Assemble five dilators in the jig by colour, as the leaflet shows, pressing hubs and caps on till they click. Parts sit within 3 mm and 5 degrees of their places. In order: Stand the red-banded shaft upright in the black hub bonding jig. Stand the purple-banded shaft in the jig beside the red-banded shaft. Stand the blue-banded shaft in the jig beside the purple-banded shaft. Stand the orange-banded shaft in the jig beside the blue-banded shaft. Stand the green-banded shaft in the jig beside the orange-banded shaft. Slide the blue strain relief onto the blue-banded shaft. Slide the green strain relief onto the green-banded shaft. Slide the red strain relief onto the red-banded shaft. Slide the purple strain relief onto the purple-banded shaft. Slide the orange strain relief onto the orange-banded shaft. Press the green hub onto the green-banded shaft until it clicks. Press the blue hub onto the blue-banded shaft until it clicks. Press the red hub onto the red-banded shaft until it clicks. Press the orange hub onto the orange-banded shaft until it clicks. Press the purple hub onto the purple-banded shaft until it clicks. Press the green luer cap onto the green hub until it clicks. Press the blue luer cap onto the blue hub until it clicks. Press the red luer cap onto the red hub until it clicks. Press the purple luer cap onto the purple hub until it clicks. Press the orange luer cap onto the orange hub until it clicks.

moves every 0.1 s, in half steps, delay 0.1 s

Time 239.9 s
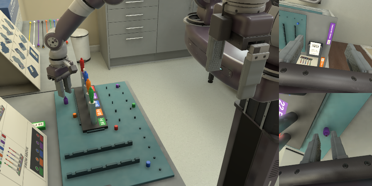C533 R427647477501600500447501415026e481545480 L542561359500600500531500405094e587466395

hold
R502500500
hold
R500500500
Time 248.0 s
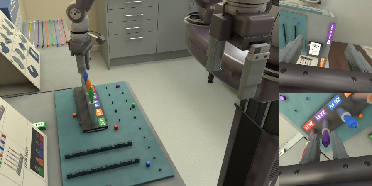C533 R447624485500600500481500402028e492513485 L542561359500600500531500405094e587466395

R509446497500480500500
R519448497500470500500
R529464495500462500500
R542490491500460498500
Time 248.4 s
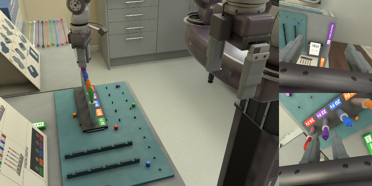C533 R449616485500600500494500400028e496507485 L542561359500600500531500405094e587466395

R553514486500462498500
R563536484500462500500
R567546485500462500500
R572552483500460500500
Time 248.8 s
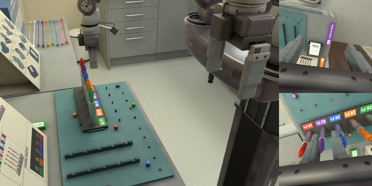C533 R459618482500600500524500403028e500504483 L542561359500600500531500405094e587466395

R572550483500462500500
R572552483500462500500e508526487 Le498500500
R570550483498462500500
R572550483498462500500
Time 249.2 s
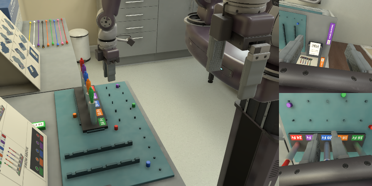C533 R474630478500600501551501414028e501508480 L542561359500600500531500405094e587466395

R571552485500462500500
R571552485500462500500
R565550484500462500500e517544483 Le500500500
R549550488500468500500e528550488 Le500500498
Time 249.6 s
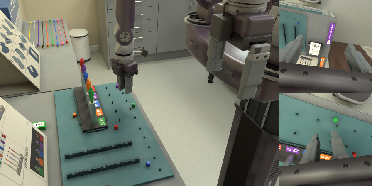C533 R490642475500600500574500432028e501516477 L542561359500600500531500405094e587465395

R529548495500478500500e521548493 Le500500498
R514528498500488500500
R504508501
hold
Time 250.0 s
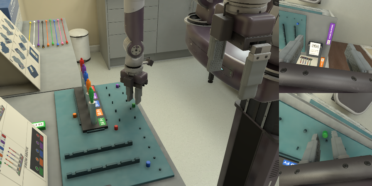C533 R497652473500600500585500447028e506525475 L543561359500600500531500405094e587465395

hold
R500510500
R500522500
R502524502
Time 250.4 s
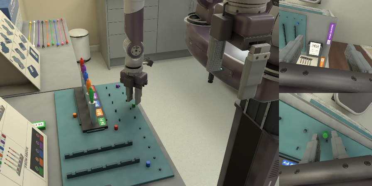C533 R496652473500600500585500447028e506526475 L543561359500600500531500405094e587465395

R500520502
R500512500
hold
hold
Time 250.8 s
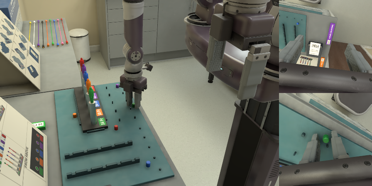C533 R496657473500600500585500447028e505530475 L542561359500600500531500405094e587465395

hold
R502498500500500500472
hold
hold
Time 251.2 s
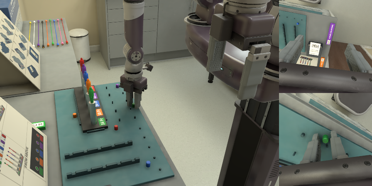C533 R496657473500600500585500447011e506530475 L543561359500600500531500405094e587465395

hold
R496482497500502500500
R487454490500506500500e487454490 Le500500500
R475434478500510500500e471436479 Le500500500
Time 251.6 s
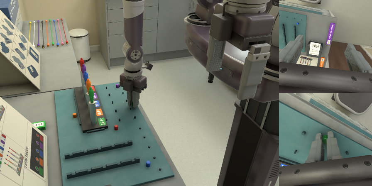C533 R495654473500600500584500446013e506529475 L542561359500600500531500405094e587465395

R459430463500514500500e461432467 Le502500500
R451432453500514500500e475438466 Le502500500
R447432451500514498500
R447430451500516498500
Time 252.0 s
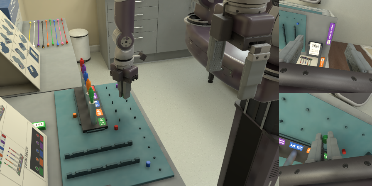C533 R486639464500600500578501438013e501515469 L542561359500600500531500405094e587466395

R447430451500516500500
R447430453500516500500
R445430453498516500500
R445430451498514500500
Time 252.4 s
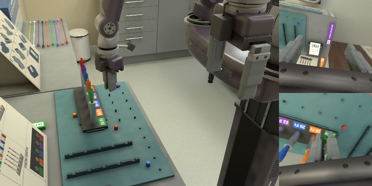C533 R474624454500600501570501429013e504505465 L543561359500600500531500405094e587466395

R445430451500514500500
R452446458500514500500
R465476468500514500500
R481498481500510500500
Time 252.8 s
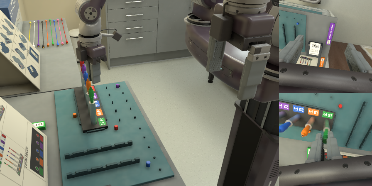C533 R463612444500600500562500422013e505500462 L542561358500600500531500405094e587466395

R491500492
hold
hold
hold
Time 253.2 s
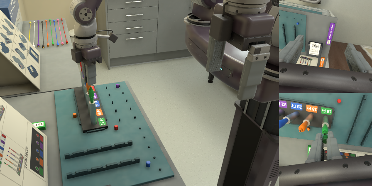C533 R461612442500600500560500420013e503502461 L542561359500600500531500405094e587466395

hold
R500512502
R499522504
R501524504
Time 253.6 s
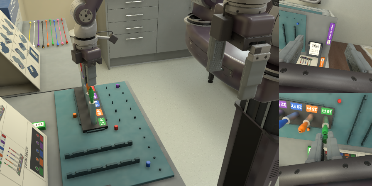C533 R461614442500600500560500420013e503503461 L543561359500600500531500405094e587466395

R504520503
hold
R502502500
hold
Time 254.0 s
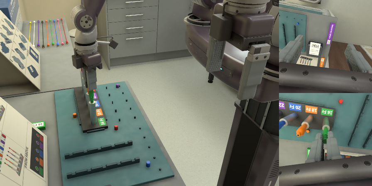C533 R461617442500600500560500420013e501505460 L542561359500600500531500405094e587466395

hold
R502506500
R502514500
R502514500
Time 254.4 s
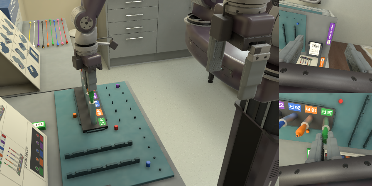C533 R461619442500600500560500420013e501506460 L542561359500600500531500405094e587466395

R504514501
R504516503
R504514503
R504504503
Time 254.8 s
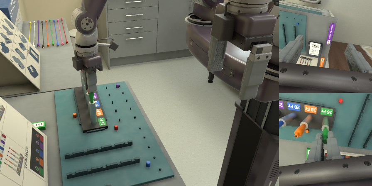C533 R461619442499600500560501420013e501507460 L543561359500600500531500405094e587465395

R504494503
R502488502
R502488502
R504492503
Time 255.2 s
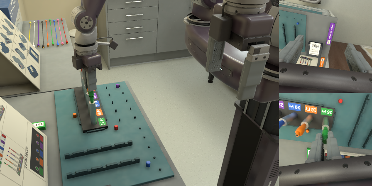C533 R461618442500600500560500420013e501506460 L542562358500600500531500405094e587466395

hold
hold
hold
hold
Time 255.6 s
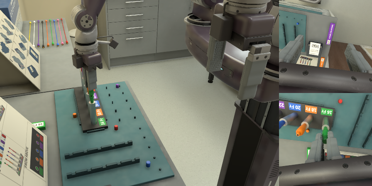C533 R461617442500600500560500420013e501505460 L542561358500600500531500405094e587466395

hold
hold
R504498503
hold
hold
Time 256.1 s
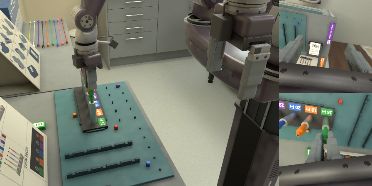C533 R461617442500600500560500420013e502505460 L542561359500600500531500405094e587466395

R502504502
R502510502
R502508502
hold
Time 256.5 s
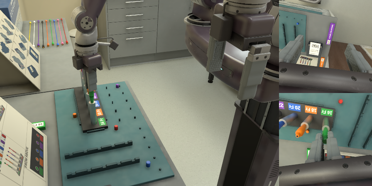C533 R461619442500600500560500420013e501506460 L542561358500600500531500405094e587466395

hold
R502500502500500500515
hold
R502498500
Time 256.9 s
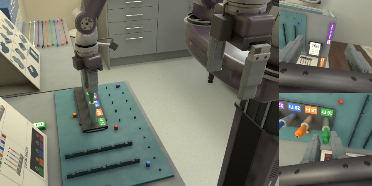C533 R461619443500600500560500420028e501506460 L543561359500600500531500405094e587466395

hold
R504492499
R514468490500506500500
R528450478500514500500
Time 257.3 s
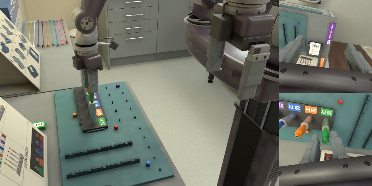C533 R462618442500600500559500420028e501506460 L542561359500600500531500405094e587466395

R550474455500518500500
R569514436500518500500
R577534427500516500500
R575538427500516500500
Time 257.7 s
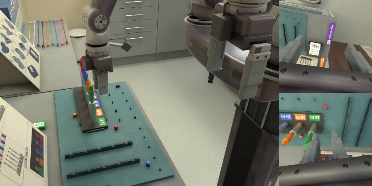C533 R473616431500600501549501413028e508502455 L543561359500600500531500405094e587466395

R577540427498518500500
R578540430498518500500
R579540428498516500500
R577540427498516500500
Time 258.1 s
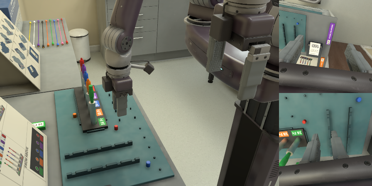C533 R489624415499600501537501407028e514506443 L542561358500600500531500405094e587466395

R578542430498518498500
R574546433498518498500
R564564442498520500500
R548580455496520499500
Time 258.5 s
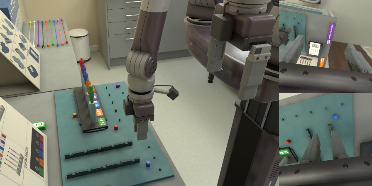C533 R505634400500600502524502403028e522514430 L543561358500600500531500405094e587466395

R528582476496516499500
R511574492498510500500
R504544501
R502514502
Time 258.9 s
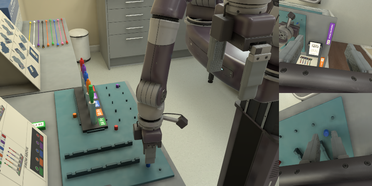C533 R510651395500600502514502401028e524529422 L543561358500600500531500405094e587466395

R502500502
hold
R502502502
R500512502
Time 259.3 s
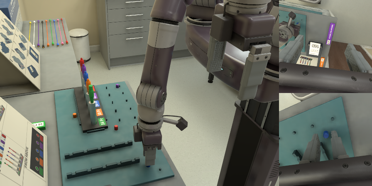C533 R510652395500600501514501401028e524531422 L543561358500600500531500405094e587466395

R500520502
R500522502
R502522502
hold
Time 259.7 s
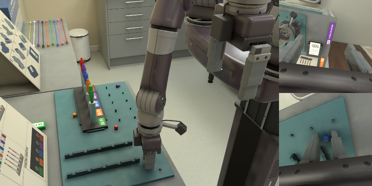C533 R510656395500600501514501401028e524535422 L543561358500600500531500405094e587466395

R502502502
hold
hold
R500498502
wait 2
R498498502
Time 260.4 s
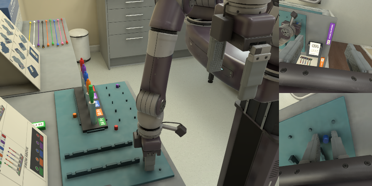C533 R510657395500600501514501401028e524536421 L543562358500600500531500405094e587466395

hold
hold
hold
R502498502500502500472
hold
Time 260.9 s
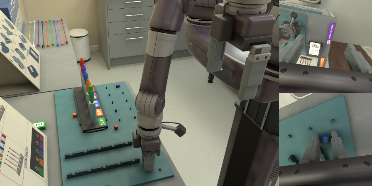C533 R510657395500600501514501401028e523536421 L543561358500600500531500405094e587466395

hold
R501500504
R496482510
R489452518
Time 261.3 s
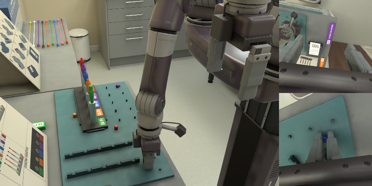C533 R510657395500600501513501401013e524536421 L543561358500600500531500405094e587466395

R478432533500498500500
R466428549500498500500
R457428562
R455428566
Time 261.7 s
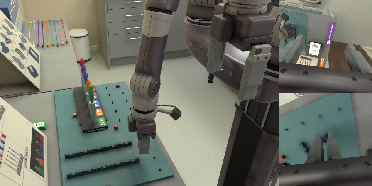C533 R505645401500600499514499401013e521524427 L543562358500600500531500405094e587466395

R455428564
R455428564502498500500
R453428565
R455428566
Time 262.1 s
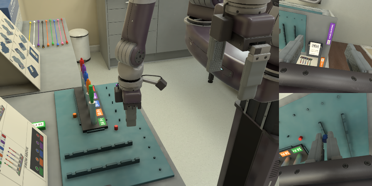C533 R495629415500600499515499401013e516509439 L542562358500600500531500405094e587466395

R455428566
R453434567502498500500
R448444573
R443456578
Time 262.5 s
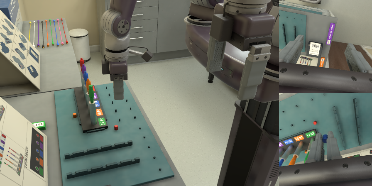C533 R484614428500600499516499401013e515498452 L543561358500600500531500405094e587466395

R440472581
R440488583502498498500
R437496585
R436498585
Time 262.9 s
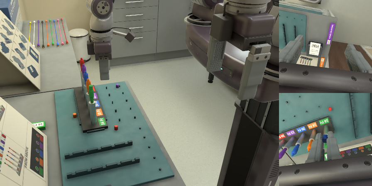C533 R472608445501600499517499401013e510495463 L543561359500600500531500405094e587466395

R437500587
R437498587502498502500
R445506576
R461522554
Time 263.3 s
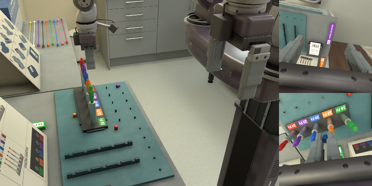C533 R458608463501600499517499402013e502498473 L542561359500600500531500405094e587466395

R479524531
R492514513
hold
R504498501
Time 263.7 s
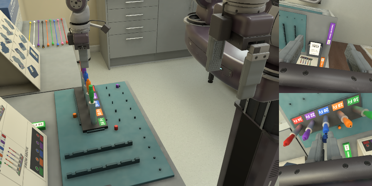C533 R451612471501600500518500402013e498503477 L542561359500600500531500405094e587466395

hold
hold
hold
R502498498
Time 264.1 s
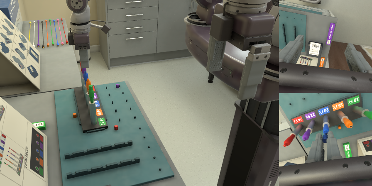C533 R452612471500600500518500402013e498502477 L543561359500600500531500405094e587466395

hold
hold
R504498501
hold
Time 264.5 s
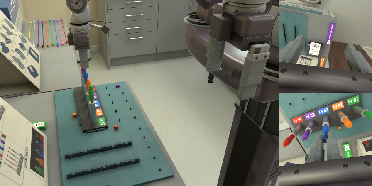C533 R452612471500600500518500402013e498502477 L542561359500600500531500405094e587466395

R502502500
R502512500
R500520500
R500522500
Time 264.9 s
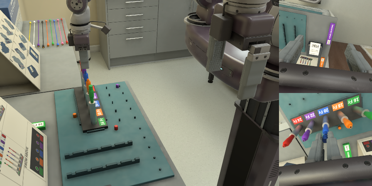C533 R452613471500600500518500402013e497503477 L542561359500600500531500405094e587466395

R502520500
R502510500
hold
hold
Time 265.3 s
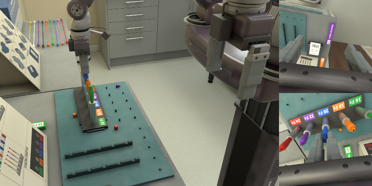C533 R452618471501600500518500402013e496506477 L542561359500600500531500405094e587466395

hold
hold
R502508500
R504516501
R504514501
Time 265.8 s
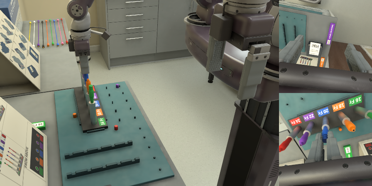C533 R452618471501600500518500402013e495507477 L542561359500600500531500405094e587466395

R504514503
R504516503
R504514503
R504504503
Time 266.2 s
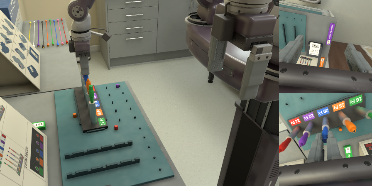C533 R452619471500600500518500402013e495507477 L543561358500600500531500405094e587465395

R504494501
R502490500
R502488500
hold
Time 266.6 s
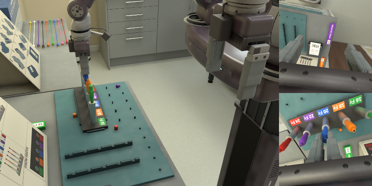C533 R452618471500600500518500402013e496506477 L542562359500600500531500405094e587466395

hold
hold
hold
R502504500
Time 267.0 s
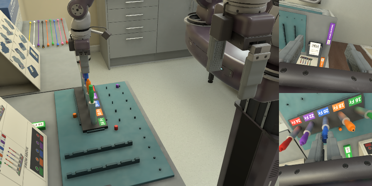C533 R452617471500600500518500402013e496506477 L542561359500600500531500405094e587466395

R504510501
hold
hold
hold
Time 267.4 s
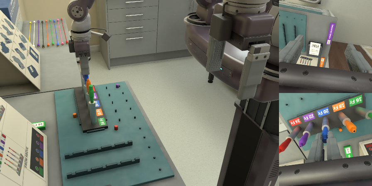C533 R452619471500600500518500402013e495507477 L542561359500600500531500405094e587466395

hold
hold
R502500502500500500515
hold
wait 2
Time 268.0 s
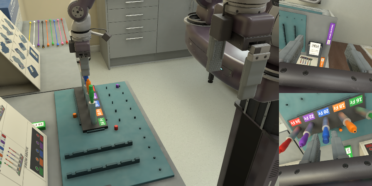C533 R452619471500600500518500402028e495507477 L542561359500600500531500405094e587466395

R507480495
R514450486500498500500
R531442469500496500500
R554466444500494500500
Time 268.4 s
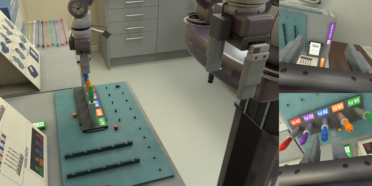C533 R453614470500600500518500402028e498503476 L542561359500600500531500405094e587466395

R568498428500494500500
R569526426500494500500
R562550433500494498500
R554570444500494498500
